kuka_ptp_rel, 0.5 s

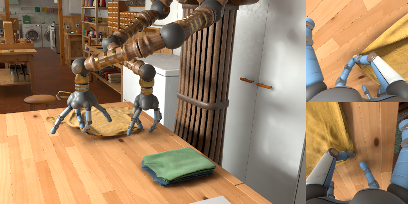R joints -7 64 -98 83 65 -80 -20, 480 258 876, 0 0 -100, -42 91 0, 35, tips 0 -28 178, 140 0 161, 0 27 179, -140 0 161. L joints 32 78 -108 71 83 -70 138, 790 216 914, 0 0 -100, 11 -99 0, 0, tips 0 0 172, 140 0 160, 2 -17 176, -138 0 161. Torso joints 473. Base. Camera 1242 1494 1440, -52 -80 -28, -84 54 3

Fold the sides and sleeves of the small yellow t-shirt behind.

R: PTP_REL {A1 -0.40, A2 -0.16, A3 0.08, A4 -0.41, A5 -0.09, A6 0.10, A7 0.02}
L: PTP_REL {A1 -0.10, A2 -0.11, A3 0.02, A4 -0.29, A5 0.00, A6 0.04, A7 -0.17}
